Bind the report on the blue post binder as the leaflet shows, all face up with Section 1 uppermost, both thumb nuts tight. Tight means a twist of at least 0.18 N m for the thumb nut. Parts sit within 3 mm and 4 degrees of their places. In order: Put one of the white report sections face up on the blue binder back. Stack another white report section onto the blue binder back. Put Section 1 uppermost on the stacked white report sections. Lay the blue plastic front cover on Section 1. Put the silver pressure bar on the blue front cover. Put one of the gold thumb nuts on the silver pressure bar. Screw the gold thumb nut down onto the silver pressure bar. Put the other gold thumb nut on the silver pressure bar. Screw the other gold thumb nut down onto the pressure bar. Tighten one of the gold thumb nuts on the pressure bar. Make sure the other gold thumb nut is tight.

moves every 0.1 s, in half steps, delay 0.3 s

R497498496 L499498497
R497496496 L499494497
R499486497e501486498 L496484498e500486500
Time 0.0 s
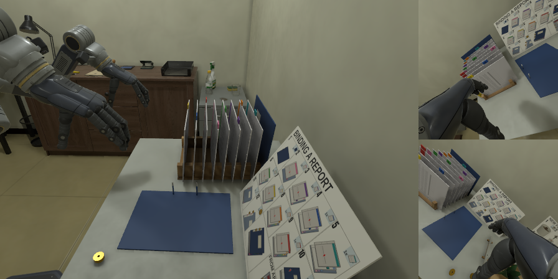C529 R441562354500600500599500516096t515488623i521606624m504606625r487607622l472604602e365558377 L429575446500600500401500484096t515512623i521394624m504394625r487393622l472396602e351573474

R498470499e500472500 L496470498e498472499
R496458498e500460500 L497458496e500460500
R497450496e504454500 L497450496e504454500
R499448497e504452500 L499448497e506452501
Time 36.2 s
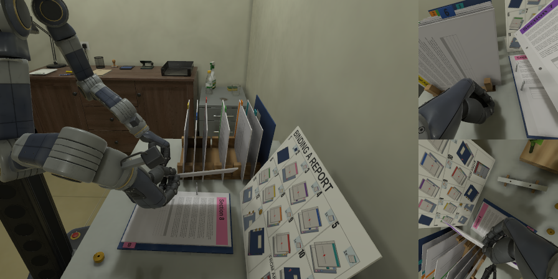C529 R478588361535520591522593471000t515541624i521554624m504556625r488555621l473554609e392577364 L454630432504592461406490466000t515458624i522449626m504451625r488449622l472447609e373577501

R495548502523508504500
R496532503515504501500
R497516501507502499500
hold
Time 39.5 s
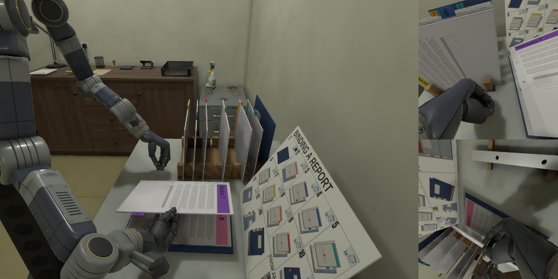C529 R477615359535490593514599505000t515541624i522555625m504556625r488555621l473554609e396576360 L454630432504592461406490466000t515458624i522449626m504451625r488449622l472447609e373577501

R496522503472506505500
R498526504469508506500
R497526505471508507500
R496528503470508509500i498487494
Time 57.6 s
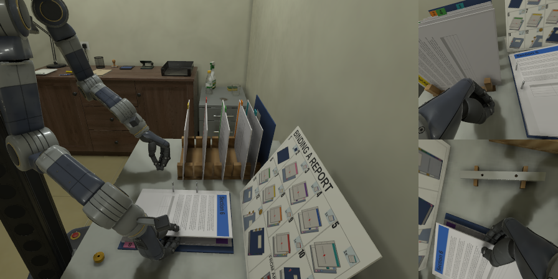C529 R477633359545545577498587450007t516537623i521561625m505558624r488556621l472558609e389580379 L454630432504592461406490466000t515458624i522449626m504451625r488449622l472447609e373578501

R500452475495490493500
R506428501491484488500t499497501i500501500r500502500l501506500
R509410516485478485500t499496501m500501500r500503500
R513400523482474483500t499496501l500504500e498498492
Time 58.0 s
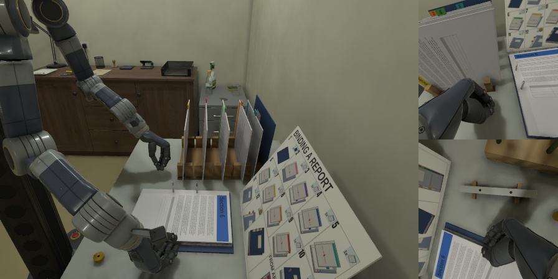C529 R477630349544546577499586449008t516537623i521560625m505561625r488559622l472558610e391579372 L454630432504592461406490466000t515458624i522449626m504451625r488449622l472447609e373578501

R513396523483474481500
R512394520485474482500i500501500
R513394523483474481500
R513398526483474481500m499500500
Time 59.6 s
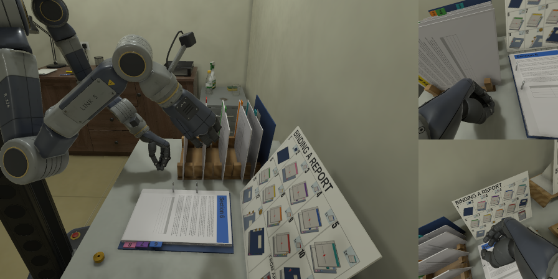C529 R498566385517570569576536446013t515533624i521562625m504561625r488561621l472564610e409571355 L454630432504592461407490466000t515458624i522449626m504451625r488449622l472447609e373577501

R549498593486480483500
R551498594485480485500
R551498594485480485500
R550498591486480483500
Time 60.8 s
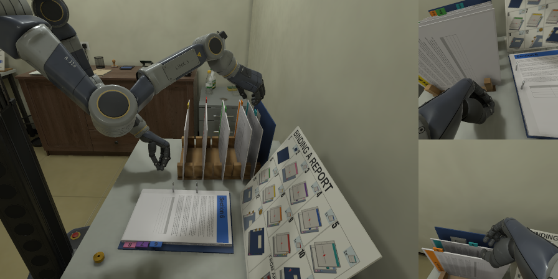C529 R534567449513586549599492489013t515533624i521562625m504561625r488561621l472564610e450548373 L454630432504592461407490466000t515458624i522449626m504451625r488449622l472447609e373578501

R515540526495492493500
R511532517497494494500
R505520507
hold
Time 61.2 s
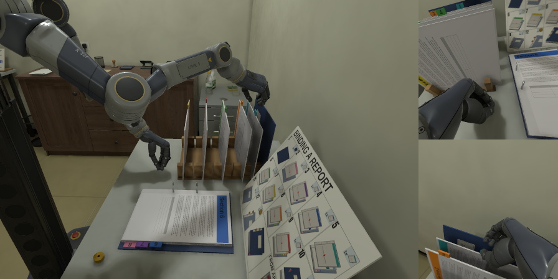C529 R540575459514589544599484500013t515533624i521562625m504561625r488561621l472564610e452547380 L454630432504592461406490466000t515458624i522449626m504451625r488449622l472447609e373578501

hold
hold
hold
hold
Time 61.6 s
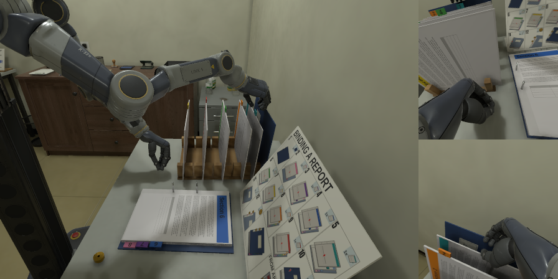C529 R542579461515589543598482502013t515533624i521562625m504561625r488561621l472564610e452547382 L454630432504592461406490466000t515458624i522449626m504451625r488449622l472447609e373578501

R498500499
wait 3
R496514500
R494530499t500503500i500497500m500497500r500496500l500496500
R494536499i500496500m500496500e496506503
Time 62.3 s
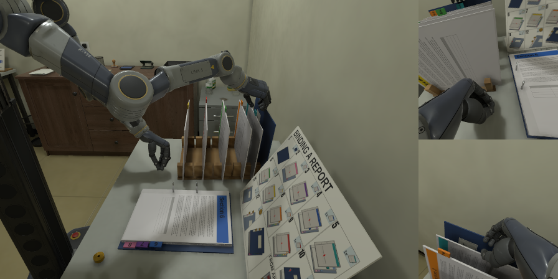C529 R542579460515589543598482502013t515533624i521562625m504561625r488561621l472564610e452547382 L454630432504592461406490466000t515458624i522449626m504451625r488449622l472447609e373578501

R496532500t500501500i500501500m501500500
R493522501t501507498i500497499m500499500
R491518500t501516494i499492497m500498499
R491516500t502524490i499487496m500495498
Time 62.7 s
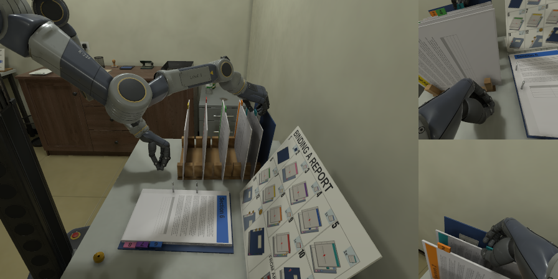C529 R541585460515589543598482502009t515535624i521559625m504559625r488558622l472560610e451549382 L454630432504592461406490466000t515458624i522449626m504451625r488449622l472447609e373578501

R491514500t502516493i499491497r500497500l500497500
R492512498t501515494i499488496m500495498
Ri499486494
Rt500512495i500487495r500496498
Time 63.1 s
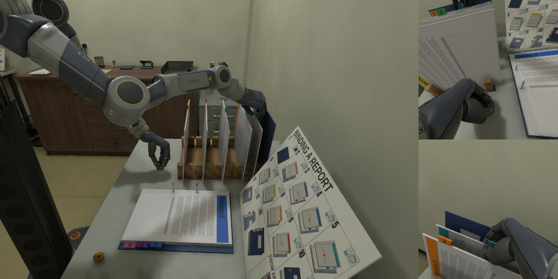C529 R540588460516589543598481502000t516544621i521557624m504556624r488557621l472560610e450550382 L454630432504592461406490466000t515458624i522449626m504451625r488449622l472447609e373577501

Rt500513494m501494497l501498499
Rt500514493i500486494
hold
Rl500499500
hold
R496508500
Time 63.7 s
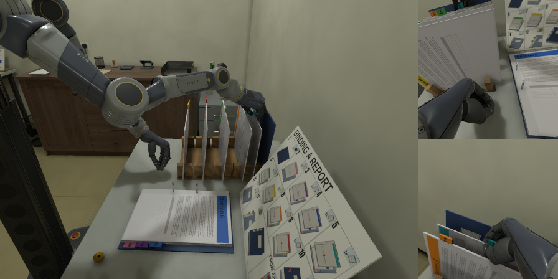C529 R539589460516589544598481502000t517544621i521557625m504556624r487555621l473556609e449551381 L454630432505592461406490466000t515458624i522449626m504451625r488449622l472447609e373577501

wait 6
Rt499514494
R496504500
R498486499498500504500
R500460500498498504500
R506424501500494504500
R504400500499492506500e534448496
R504388500498490508500
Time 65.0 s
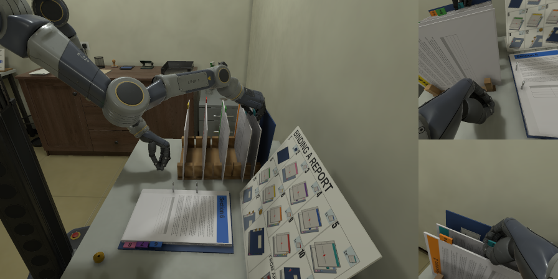C529 R539587460514589543598483503000t516544621i521557624m504556624r487555621l472556609e450551381 L454630432504592461407490466000t515458624i522449626m504451625r488449622l472447609e373577501

R504390500499490511500
R506390501500490509500
R508392502498490508500
R506390501500490509500e528422520
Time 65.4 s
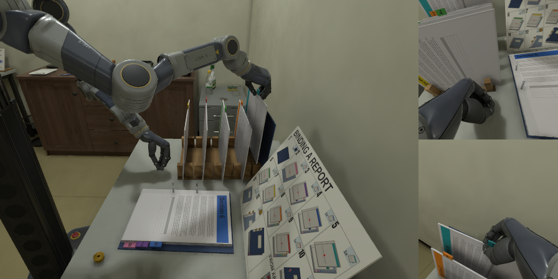C529 R541566460507590543599488509000t516544621i521557624m504556624r487555621l473556609e456541380 L454630432504592461406490466000t515458624i522449626m504451625r488449622l472447609e373577501

R505390498499492511500
R498396487499494511500
R484410471502500513500
R465446442505512516500
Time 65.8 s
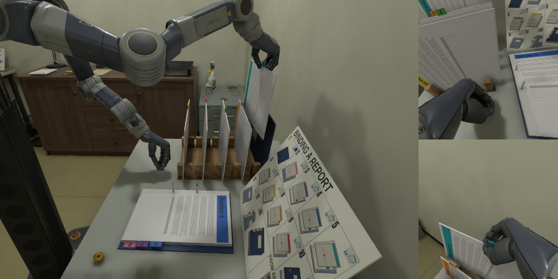C529 R543542460497591542599495516000t516543622i521557624m504556624r487555621l473556609e462526383 L454630432504592461407490466000t515458624i522449626m504451625r488449622l472447609e373578501

R448480419506520519500
R441498408506524519500e485532419
R439502407506526519500
R438502409505526521500
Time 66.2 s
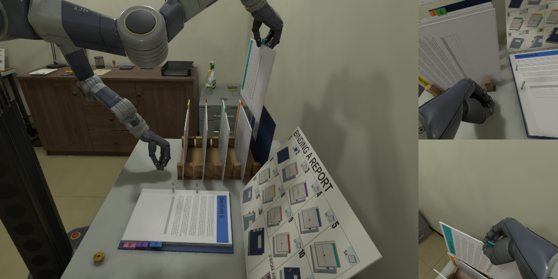C529 R536526449488589545599508510000t516543622i521557624m504556624r487555621l473556609e463518377 L454630432504592461406490466000t515458624i522449626m504451625r488449622l472447609e373578501

R438502409505526521500
R439504412506526522500
R439504412507526520500t498516493i499486494m500495498l500499500e466526441
R440506410509526521500
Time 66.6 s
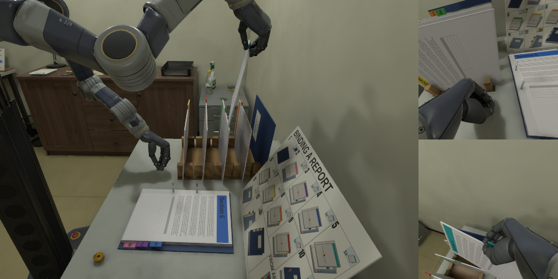C529 R524526431486585551598520493000t516543622i521557624m504556624r487555621l473556609e460523364 L454630432504592461406490466000t515458624i522449626m504451625r488449622l472447609e373578501

R440508410511528522500
R441512416512528520500e451518435
R445514422514528521500e440500417
R447516426515528519500e435498423
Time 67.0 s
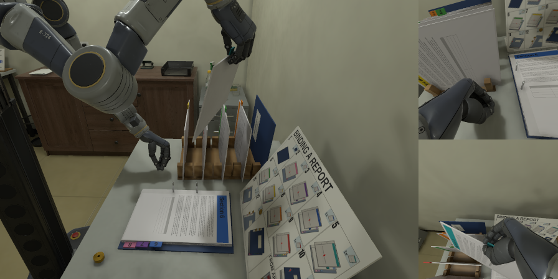C529 R511527411485579559590535475000t516542622i522556624m504556624r487555621l473555609e452530351 L454630432504592461406490466000t515458624i522449626m504451625r488449622l472447609e373577501

R451518430517528519500t499518492r501499500l500499500e430504432
R453522436517528519500e429512446
R456522439518526517500e430516457
R460524444519526515500e428520465
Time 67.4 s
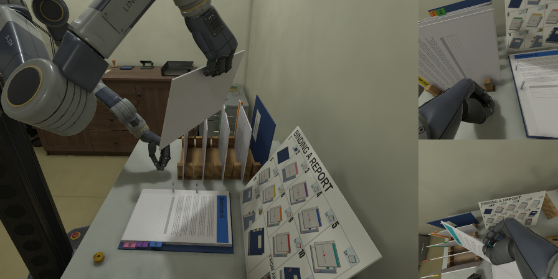C529 R500531394489570570577551461000t515542622i522555624m504556624r487555621l473555609e439533335 L454630432504592461406490466000t515458624i522449626m504451625r488449622l472447609e373577501

R462526449521526516500e433528477
R464528453521526516500
R466530454520526513500
R466536459523526512500t500519492m500495498
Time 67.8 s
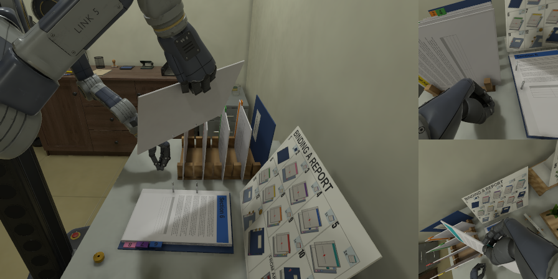C529 R491536381497558581561566455000t515541623i522555624m504556624r488556621l473554609e422536325 L454630432504592461406490466000t515458624i522449626m504451625r488449622l472447609e373577501

R467544459523526512500
R470552463523524512500
R471560466525524513500
R475572470526522512500t501520491
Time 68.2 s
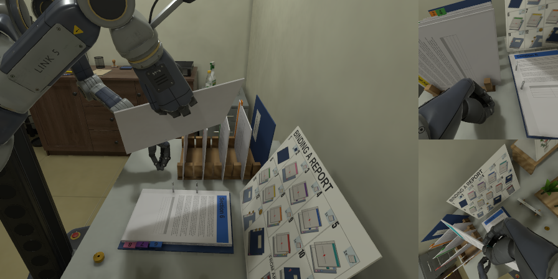C529 R484543371510543590544579457000t515541623i522555624m504556624r488556621l473554609e408547325 L454630432504592461406490466000t515458624i522449626m504451625r488449622l472447609e373578501

R477580476524520511500
R480586482525518509500
R485586485523516508500e474550572
R490586490521514507500e493548583
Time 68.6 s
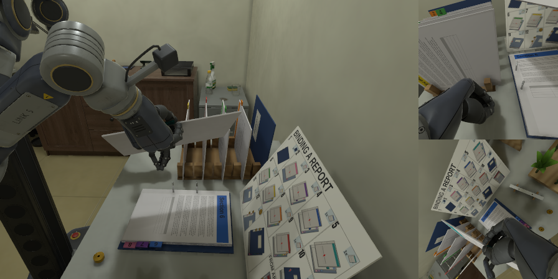C529 R479558364523527593530590467000t515541623i522555624m504556624r488556621l473554609e395560334 L454630432504592461406490466000t515458624i522449626m504451625r488449622l472447609e373578501

R493588496519512506500e506544585
R495590502520510504500e511534576
R495590502519508503500e507522558
R495588502517508502500e503512540
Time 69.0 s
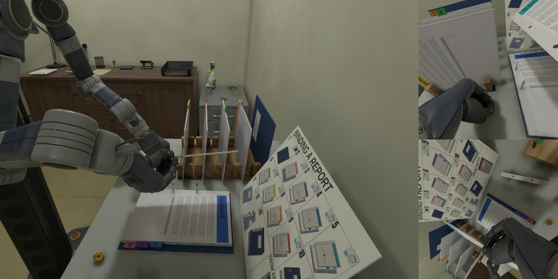C529 R477577360533512594521596480000t515541623i522555624m504556624r488556621l473554609e390572351 L454630432504592461407490466000t515458624i522449626m504451625r488449622l472447609e373577501

R496582500517510502500e502506526
R495564502514508503500
R496544503510504503500
R499522502
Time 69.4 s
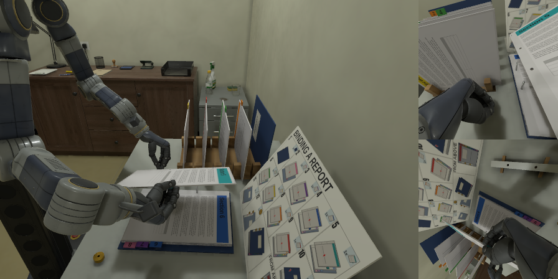C529 R477597361539499592518598493000t515541623i522555624m504556624r488556622l473554609e391578364 L454630432504592461407490466000t515458624i522449626m504451625r488449622l472447609e373577501

Rt502521491i499488495r500497499
R497496501500502500500
hold
hold
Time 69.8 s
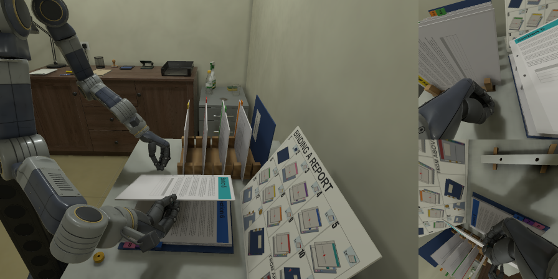C529 R477606361542494591517599499000t515541623i522555624m504556624r488556622l473554609e391578366 L454630432504592461406490466000t515458624i522449626m504451625r488449622l472447609e373577501

hold
hold
hold
R498496504
hold
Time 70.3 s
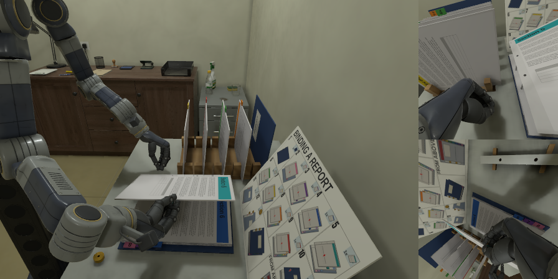C529 R477605360543495590516599498000t516541623i522555624m504556624r488555621l473554609e391578367 L454630432504592461407490466000t515458624i522449626m504451625r488449622l472447609e373577501

hold
R497498501503500499500
hold
R498504499502500501500
R497516496504500502500
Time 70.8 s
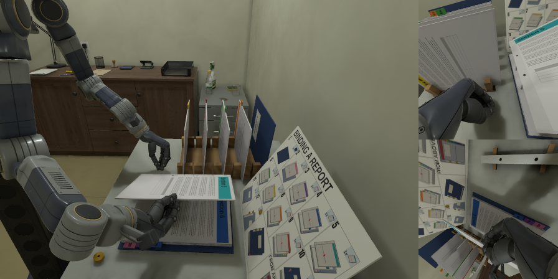C529 R477605361543495590516599498000t516541623i522555624m504556624r488555621l473554609e391578367 L454630432504592461406490466000t515458624i522449626m504451625r488449622l472447609e373577501

R496524495506500501500
R494524494508500502500
R496516495
hold
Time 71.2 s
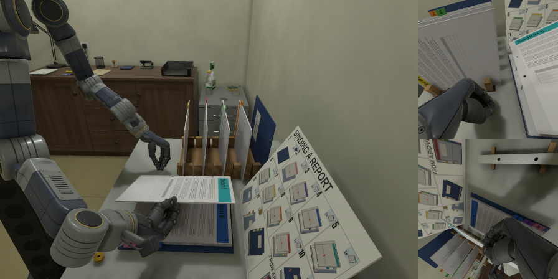C529 R477608360543493590516599500000t516541623i522555624m504556624r488555621l473554609e391578366 L454630432504592461406490466000t515458624i522449626m504451625r488449622l472447609e373577501

R497500501
hold
Rt503522490i498488495
hold
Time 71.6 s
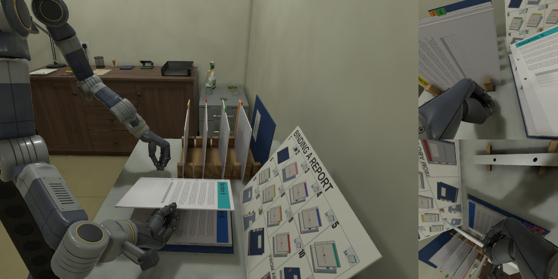C529 R477611359543491590515599503000t516541623i522555624m504556624r488555622l473554609e392577364 L454630432504592461406490466000t515458624i522449626m504451625r488449622l472447609e373577501

hold
R498504504
R498512504500502500500
R498514504497502501500
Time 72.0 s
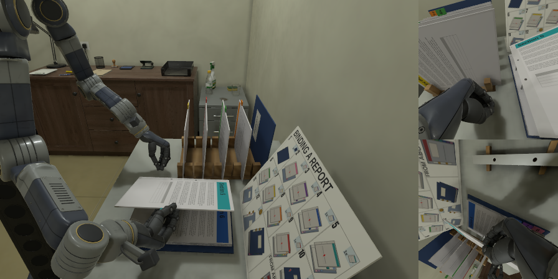C529 R477611359543491590515599503000t516541623i521555624m504556624r488555621l473554609e392577364 L454630432504592461407490466000t515458624i522449626m504451625r488449622l472447609e373577501

R498512504496500500500
R498508504
hold
hold
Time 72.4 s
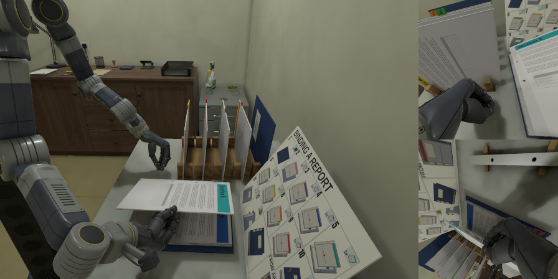C529 R477614359543493590514599501000t516541623i521556624m504556624r488555621l473554609e392577365 L454630432504592461406490466000t515458624i522449626m504451625r488449622l472447609e373577501

hold
R497504501492502502500
R497512501484502505500
R497518501476502507500
R498524499470504509500
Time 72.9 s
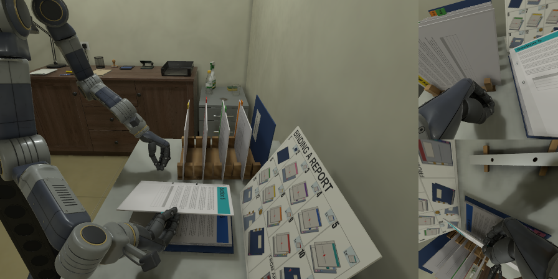C529 R477615360543494590514599500000t516541623i521556624m504556624r488555621l473554609e392577365 L454630432504592461406490466000t515458624i522449626m504451625r488449622l472447609e373577501

R496526498467504510500
R496528498465504510500
R497532496465504510500
R497534496467504510500t501515494i499489496m500496499l500499500
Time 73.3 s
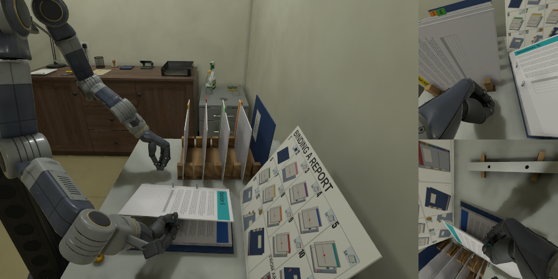C529 R477620359545512588509598482000t516542623i521556624m504556624r488555621l473554609e391579369 L454630432504592461407490466000t515458624i522449626m504451625r488449622l472447609e373577501

R499530497476502507500t500505499i500496499m500499500r500499500l500499500
R499520497484502505500t500498501i500500499m500501500r500501500l501500500
R498510499492502502500t500497500i500501499m500502499r500503500l500502500
R497502501497500501500t500496499i500502499m500504499r500504500l501502499
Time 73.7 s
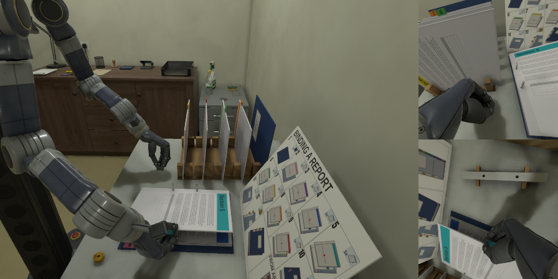C529 R477629358545538581501590457000t516544622i520557625m504556625r488555621l472554609e389580375 L454630432504592461406490466000t515458624i522449626m504451625r488449622l472447609e373577501

Ri500502500m500503500
Rt500498500m500501500r500505501l500502500
R497498496500500500500
R498496478r500505501
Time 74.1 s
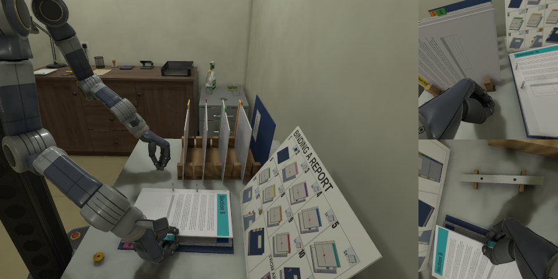C529 R477632358545545577498587450004t516540622i521560624m504559624r488555621l473557609e389580376 L454630432504592461406490466000t515458624i522449626m504451625r488449622l472447609e373577501

R498492458r500505501
R496484448499498497500i500498500
R496472452497496496500r500499500
R499450477494490494500t500498500i500499500r500500499l500502500
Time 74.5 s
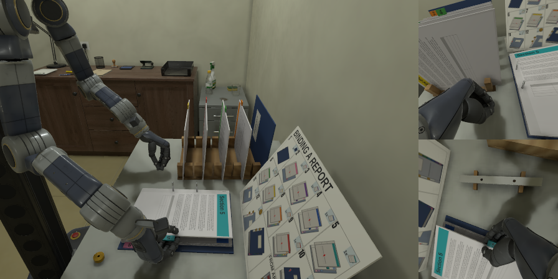C529 R477632356545546577498586450007t516538623i521560625m504560624r488558621l473558609e389580375 L454630432504592461407490466000t515458624i522449626m504451625r488449622l472447609e373577501

R504428502490482490500t499496501i500501501m500501501l500505500
R507410517485476485500t499496502r499501500e507502508
R508398523484474484500t499496501i500502500
R507394524484472484500m500501501
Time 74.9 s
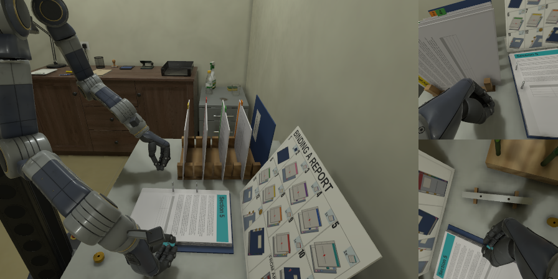C529 R477625346543546577502585448006t516538623i521559625m504559624r488560622l473559609e391579369 L454630432504592461406490466000t515458624i522449626m504451625r488449622l472447609e373577501

R508392523485472482500m500501500
R507394524486472483500
R508396527486472483500
R510402535485472482500e516486454
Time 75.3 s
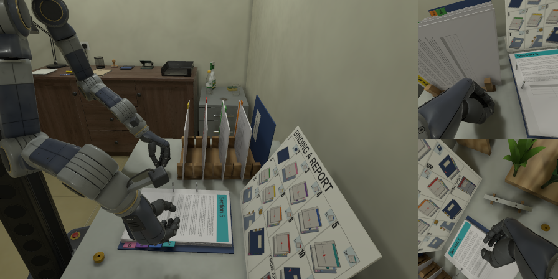C529 R478601351532553579525575439013t515533624i521561625m504561626r487561622l473563609e393578368 L454630432504592461406490466000t515458624i522449626m504451625r488449622l472447609e373577501

R513412543485472482500e516484454
R516426554485472482500e522484464
R521440566485472482500
R525454580485472482500
